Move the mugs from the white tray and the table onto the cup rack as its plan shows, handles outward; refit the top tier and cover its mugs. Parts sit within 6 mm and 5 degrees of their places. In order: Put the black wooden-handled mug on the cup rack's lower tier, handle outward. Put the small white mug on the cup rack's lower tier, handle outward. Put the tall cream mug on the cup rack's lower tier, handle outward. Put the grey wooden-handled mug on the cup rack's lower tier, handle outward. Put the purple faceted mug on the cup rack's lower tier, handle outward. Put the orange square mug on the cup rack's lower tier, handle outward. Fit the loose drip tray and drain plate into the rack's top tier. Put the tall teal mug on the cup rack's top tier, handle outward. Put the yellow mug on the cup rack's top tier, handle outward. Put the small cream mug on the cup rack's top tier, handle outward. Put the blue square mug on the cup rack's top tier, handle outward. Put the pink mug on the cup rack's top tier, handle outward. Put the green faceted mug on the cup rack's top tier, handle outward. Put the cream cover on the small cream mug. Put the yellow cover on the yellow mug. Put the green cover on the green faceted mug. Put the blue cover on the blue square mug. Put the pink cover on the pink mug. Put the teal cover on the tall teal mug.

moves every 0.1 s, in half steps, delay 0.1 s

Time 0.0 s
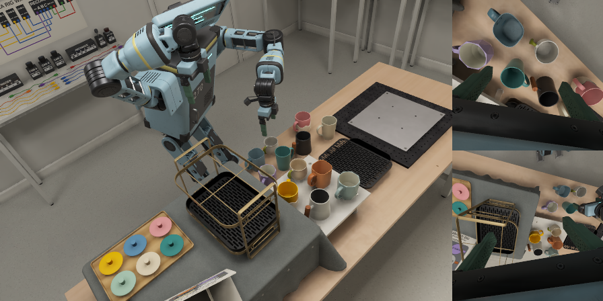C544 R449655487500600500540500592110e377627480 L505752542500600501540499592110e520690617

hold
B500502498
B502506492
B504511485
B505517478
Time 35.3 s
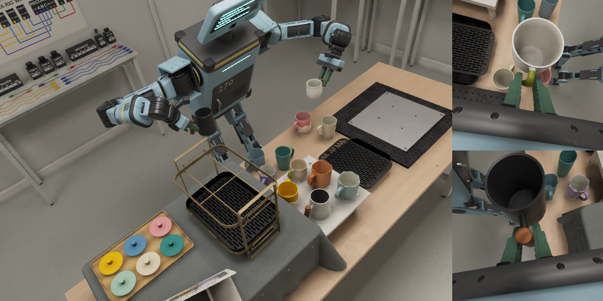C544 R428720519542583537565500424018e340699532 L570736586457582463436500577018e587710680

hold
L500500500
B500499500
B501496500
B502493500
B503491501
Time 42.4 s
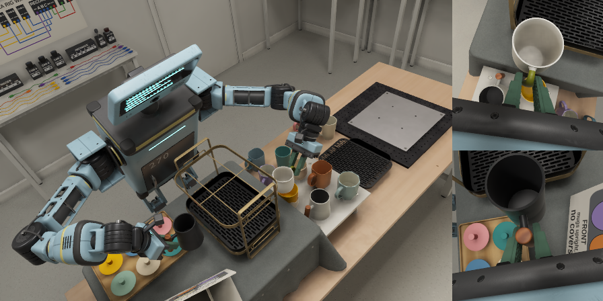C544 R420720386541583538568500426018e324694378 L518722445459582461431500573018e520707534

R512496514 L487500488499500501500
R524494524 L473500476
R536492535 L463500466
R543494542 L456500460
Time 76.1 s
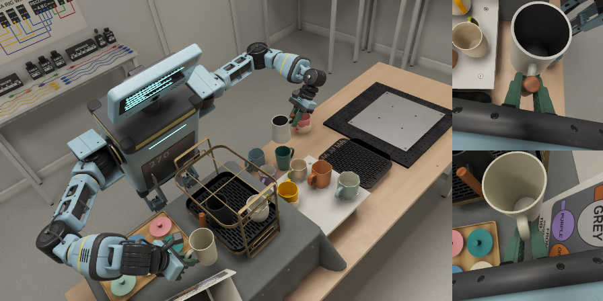C544 R435720370542582538567500426012e343693377 L526741527451582472450500587018e501694600

L459462378499488501500
L459462381499488501500
L459462381499488501500e545520428
L459460381499488501500e545512417
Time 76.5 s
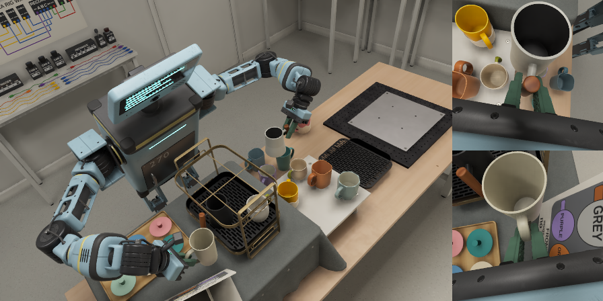C544 R435720370542583538567500426012e343693377 L517733501453582468443500582018e510700589

L459458378499488501500e543510407
L459464383499488501500
L465466394499490501500
L471472412499492501500
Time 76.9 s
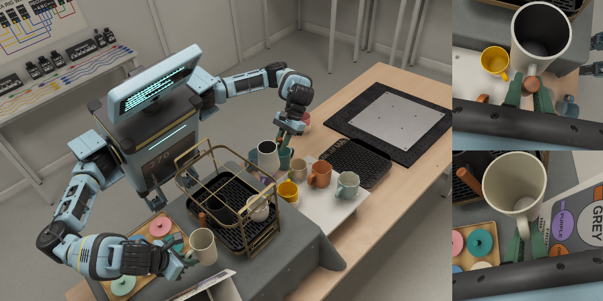C544 R435720370542582538567500426012e343693377 L508725475456582464436500577018e519703569

L478480438497494500500
L487488464497496500500
L493494483
hold
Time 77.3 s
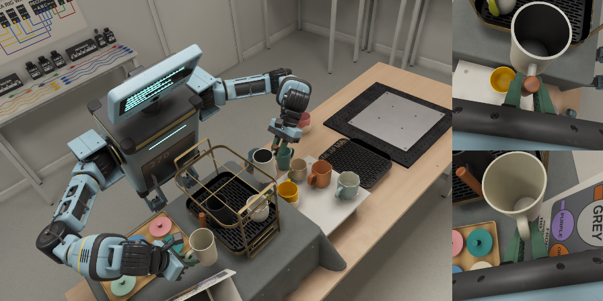C544 R435720370542582538567500426012e343694377 L504721463457582461433500574018e522703556

hold
hold
R507498504 L494498495
R513496509499498499500 L487498488
R525494520 L476498476
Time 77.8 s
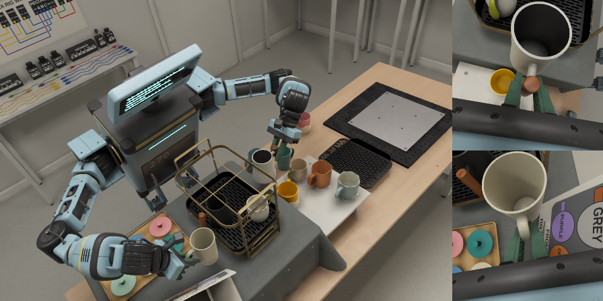C544 R436720371542582538567500426012e344694377 L503721462457582461433500574018e522703555

R536492529500500497500e517490502 L465500467500498500500
R540494536 L458500460
R543496539 L451498456500500500500
R546498541 L451498456
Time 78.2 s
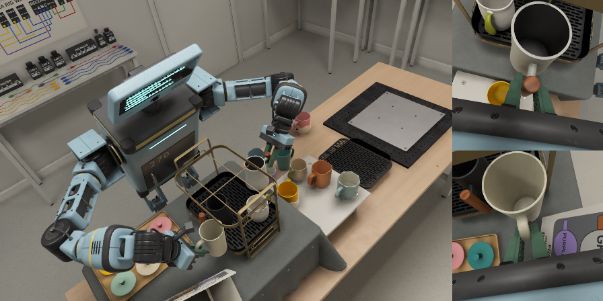C544 R445719378542582538568499426012e350692378 L494721453458582461432500574018e522703546

R548498543 L451500456e498494451
R546500541 L454502459e497494455
R542504540 L457504461e497498458
R535510533 L467514471
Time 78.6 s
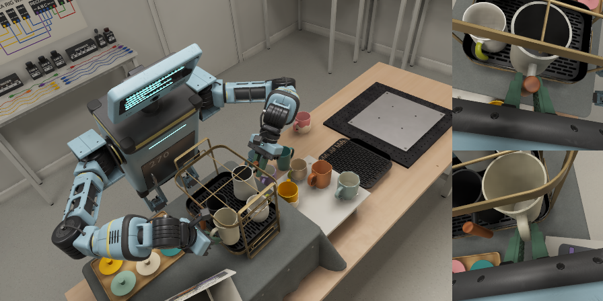C544 R454719386542582538568499426012e356691378 L485721445458582461432500574018e522702538

R525516523 L479518481
R516520515 L488522489
R509522508 L496524496
R503516503 L497518500
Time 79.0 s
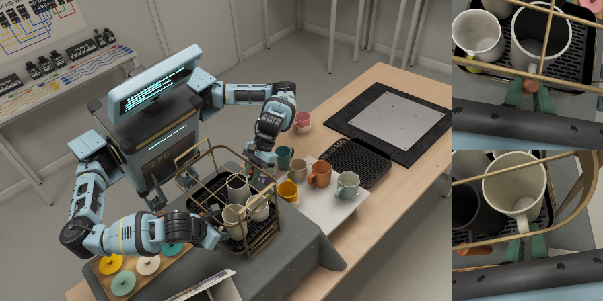C544 R459723391542582538568500426012e361693379 L481725441458582461432500574018e522704533

R500510500 L500510500
L500504500
hold
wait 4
L500498500
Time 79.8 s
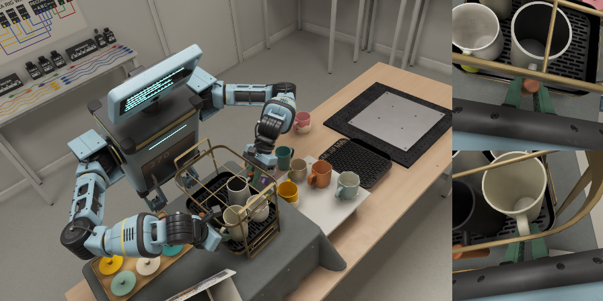C544 R459724391543582538568499426012e361694379 L481727441458582461432500574018e522705533

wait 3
R499502501 L499502499
R499504501 L499506499
R497506500 L500506500
R499504501500500500519 L500504500500500500519
hold
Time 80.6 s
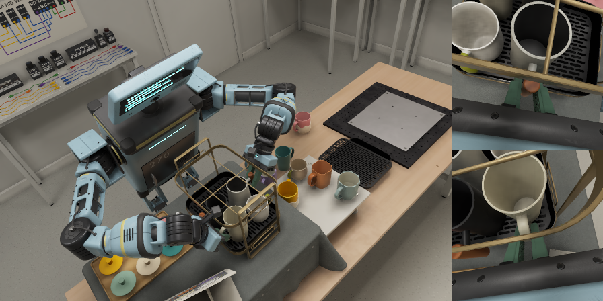C544 R459725391543582538567499426012e360694379 L481728441458582461432500574018e522706533

hold
hold
hold
R497496497 L503496503
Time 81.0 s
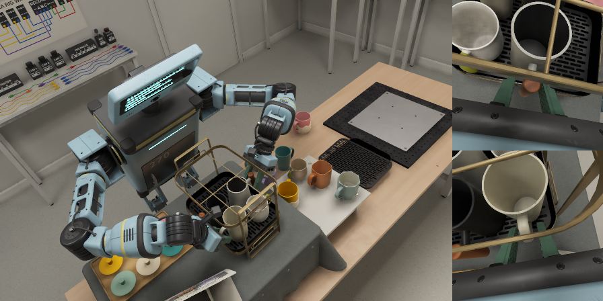C544 R459725391543582538567499426031e360694379 L481728441458582461432500574037e522706533

R493490493 L506492505
R487480488 L510486509
R479472481 L516480515
R471460472 L525470523
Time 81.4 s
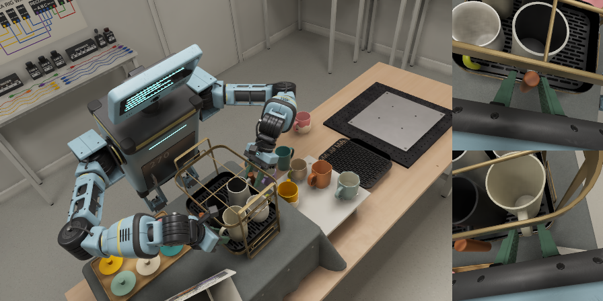C544 R457722389543582538568499426031e359694379 L482726442458582461432500574037e522705534

R465448467 L531464528
R467428468e482462502 L533462529
R470414473 L530468529
R482400484 L524476521
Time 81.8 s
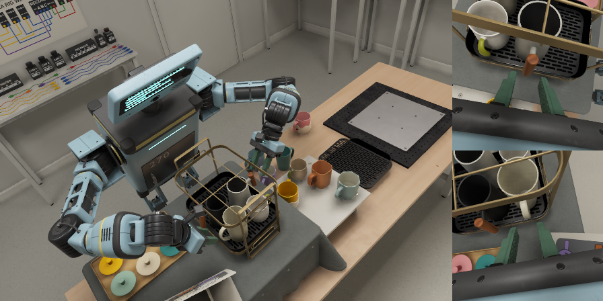C544 R449709382543582538567499426031e355688378 L489719448458582461432500574037e522702540

R491394492 L516486515
R498398496
R500416500
R501440501
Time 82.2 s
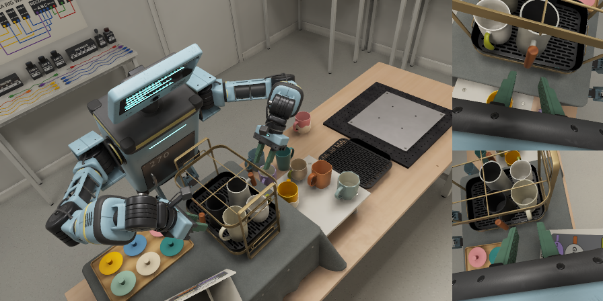C544 R447687381543582538568499426031e358678381 L492716451458582461432500574037e523701543

R500462500
R500484500
hold
hold
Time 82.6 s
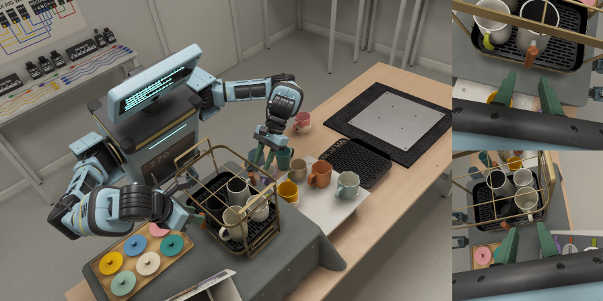C544 R447680381542582538568499426031e361673383 L492716451458582461432500574037e523701542

hold
B500502500
B499504499
B499506497
B498509496
B497512495
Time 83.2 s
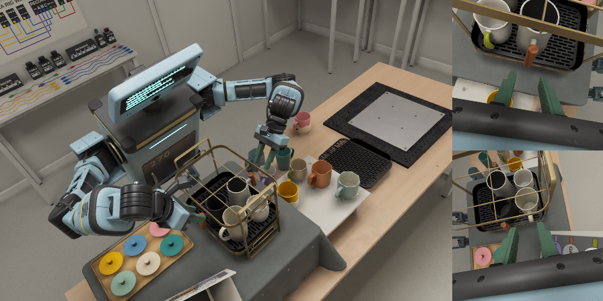C544 R448680382543582538567499426031e362673384 L492716452458582461433500574037e524701543

L502500501 B497514494
B497516493
B496518493
B496521492
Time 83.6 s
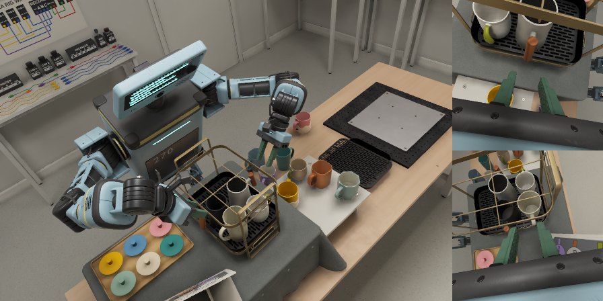C544 R449680386543582537566499425031e363673389 L495716455457582462434500575037e528701545

B496523490
B495525489
B494527489
B494529488
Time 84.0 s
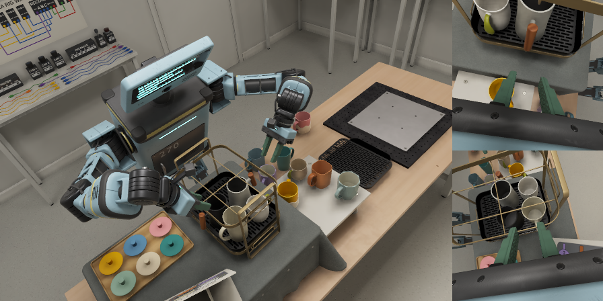C544 R452680392544582536564499423031e366673398 L499716459456582463436500577037e535701549

B494530487
B494532487
B494534486
B493536485
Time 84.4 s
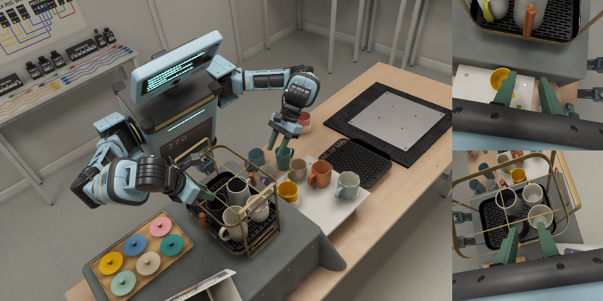C544 R455680400546582534561499421031e370673409 L505716466455582465439500579037e544701554

B493536485
B493537485
B492538484
B492538483
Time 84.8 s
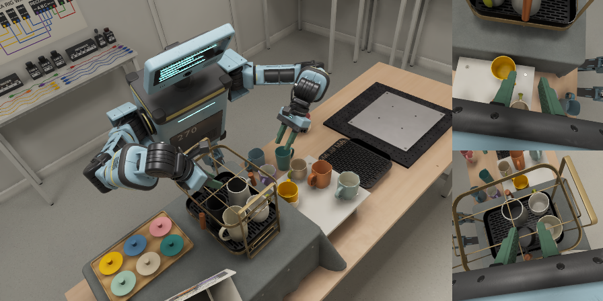C544 R460680410547582532557499418031e375673423 L513716473453582467443500582037e556701560

B492539484
B492540484
B493540483
B493540483
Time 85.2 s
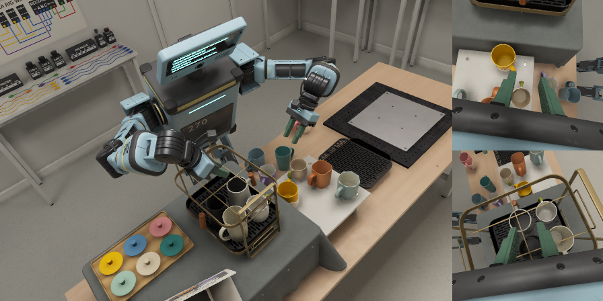C544 R465680420549582530553499415031e381673437 L522716481452582470447500585037e569701565

B492540483
B492540484
B492539484
B492538484
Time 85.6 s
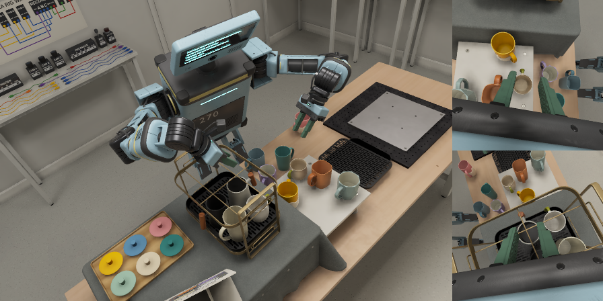C544 R472680430550582527549499413031e388673452 L531716487450582472451500587037e582701569

B493538484
B493537484
B493536485
B493534486
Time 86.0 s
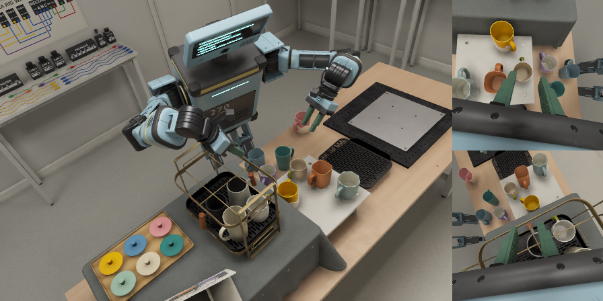C544 R478680439552582525544499410031e396673465 L540716494449582475456500590037e595701573

B494533486
B494532486
B494530488
B494528489
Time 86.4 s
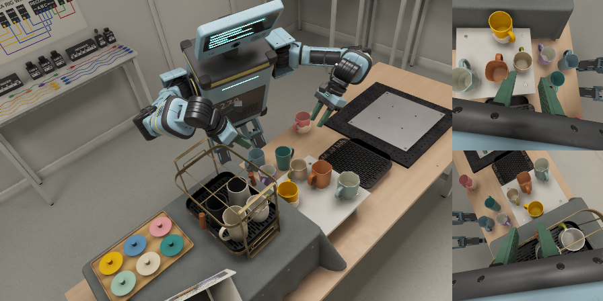C544 R484680447553582522540499409031e403673476 L548716499448582477460500592037e607701575

B495526489
B495524490
B495522491
B496520492
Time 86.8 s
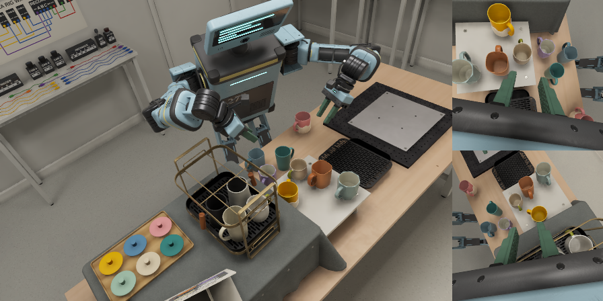C544 R489680453553582521537499407031e409673485 L555716503447582479463500593037e616701577

B497517492
B497515493
B497513495
B498510496
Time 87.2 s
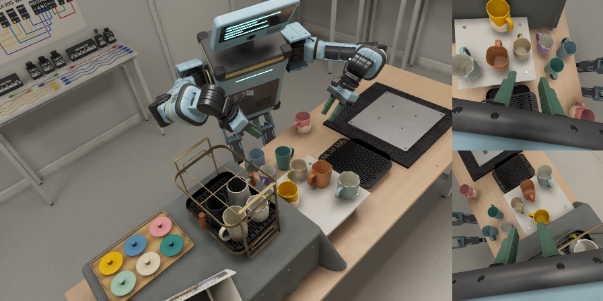C544 R492680457554582520535499406031e413673491 L560716505446582480465500594037e622701578

B499508497
B499505498
B499503499
hold
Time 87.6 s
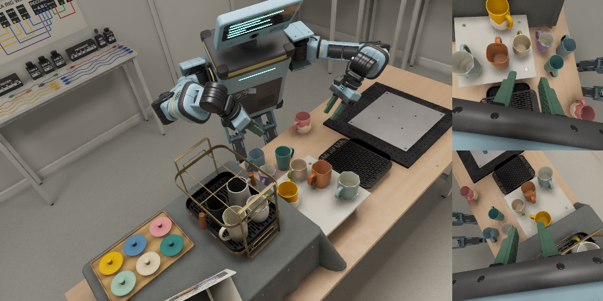C544 R494680458554582519534499406031e415673493 L562716506446582480466500594037e625701579

hold
hold
hold
L493506502501506498500
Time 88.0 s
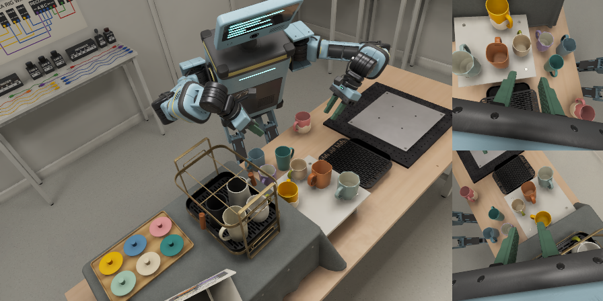C544 R494680459554582519534499406031e415673494 L562716506446582480466500594037e625701579

L486514504502516494500
L473526505504528489500
L462538506504540482500
L451548506502552477500
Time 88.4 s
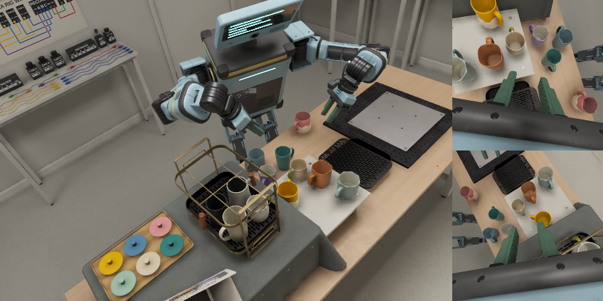C544 R494680459554582519534499406031e415673494 L558720507449586490481500598037e623701575

L445552506500558475500
L445554506496560473500
L445554506494560475497
L446556505491562476500
